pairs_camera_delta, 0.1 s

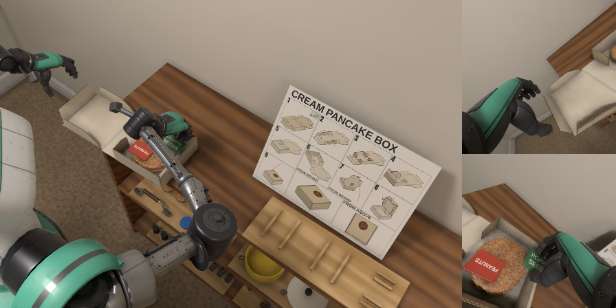R -171 -40 1352, 0 57 82, 56 -68 47, 40, tips 16 18 124, 21 74 125, 4 73 125, -13 72 122, -28 70 110. L -503 -210 1420, 5 52 85, -63 68 -37, 74, tips 15 -2 125, 21 -91 125, 4 -91 125, -13 -92 122, -28 -94 108. Base. Camera 1948, 0 -57 -82

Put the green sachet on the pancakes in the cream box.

R: position x=-29 y=-22 z=+21 rotation rx=+0.4 ry=+0.0 rz=-0.1 grip=-15 thumb thumb_x=+0 thumb_y=+11 thumb_z=-2 index index_x=+0 index_y=-6 index_z=-1 middle middle_x=+0 middle_y=-4 middle_z=-1 ring ring_x=+0 ring_y=-2 ring_z=-1 little little_x=+0 little_y=+1 little_z=+0 | L: position x=+0 y=+0 z=+0 rotation rx=+0.0 ry=+0.1 rz=+0.0 grip=+1 thumb thumb_x=+0 thumb_y=+0 thumb_z=+0 index index_x=+0 index_y=+0 index_z=+0 middle middle_x=+0 middle_y=+0 middle_z=+0 ring ring_x=+0 ring_y=+0 ring_z=+0 little little_x=+0 little_y=+0 little_z=+0
